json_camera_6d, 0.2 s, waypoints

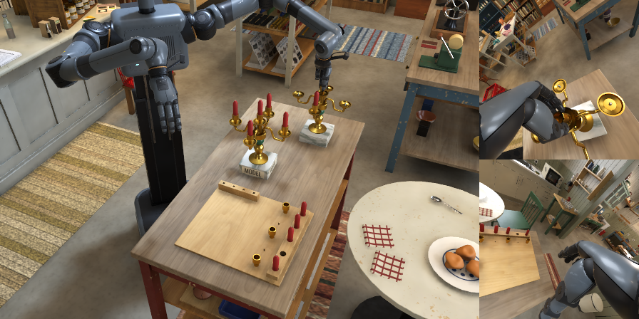R -222 -136 1404, 0 77 63, 31 60 -74, 96, tips 17 -13 122, 29 106 123, 6 107 125, -18 107 121. L 363 -316 1865, -5 92 39, -19 37 -91, 20, tips 17 -28 123, 25 -65 124, 6 -65 124, -14 -43 56. Base. Camera 1205, 0 -78 -63
{"right": {"position": [-0.222, -0.136, 1.404], "rotation": [0.950, -0.196, 0.242, 0.311, 0.602, -0.736], "gripper": 0.096, "thumb": [0.017, -0.013, 0.122], "index": [0.029, 0.106, 0.123], "middle": [0.006, 0.107, 0.125], "ring": [-0.018, 0.107, 0.121]}, "left": {"position": [0.363, -0.316, 1.865], "rotation": [0.981, 0.123, -0.151, -0.187, 0.375, -0.908], "gripper": 0.020, "thumb": [0.017, -0.028, 0.123], "index": [0.025, -0.065, 0.124], "middle": [0.006, -0.065, 0.124], "ring": [-0.014, -0.043, 0.056]}, "base": [0.000, 0.000, 0.000]}

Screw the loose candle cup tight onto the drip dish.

{"right": {"position": [-0.222, -0.136, 1.404], "rotation": [0.950, -0.197, 0.241, 0.311, 0.601, -0.736], "gripper": 0.096, "thumb": [0.017, -0.013, 0.122], "index": [0.029, 0.106, 0.124], "middle": [0.006, 0.107, 0.125], "ring": [-0.018, 0.107, 0.121]}, "left": {"position": [0.364, -0.316, 1.866], "rotation": [0.781, 0.389, -0.489, -0.601, 0.256, -0.757], "gripper": 0.006, "thumb": [0.017, -0.041, 0.120], "index": [0.025, -0.061, 0.123], "middle": [0.006, -0.060, 0.123], "ring": [-0.013, -0.041, 0.058]}, "base": [0.000, 0.000, -0.001]}
